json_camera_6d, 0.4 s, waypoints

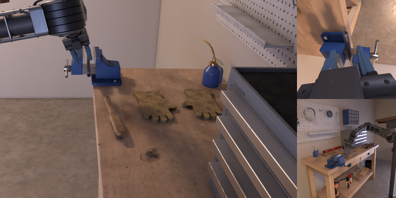R -261 -164 1538, 17 68 72, -96 28 -3, 45. Camera 1571, 8 -89 -44
{"arm": {"position": [-0.261, -0.164, 1.538], "rotation": [0.219, 0.681, -0.698, -0.960, 0.279, -0.029], "gripper": 0.045}}

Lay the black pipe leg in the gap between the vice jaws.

{"arm": {"position": [-0.268, -0.194, 1.496], "rotation": [0.223, 0.681, -0.698, -0.959, 0.280, -0.033], "gripper": 0.094}}
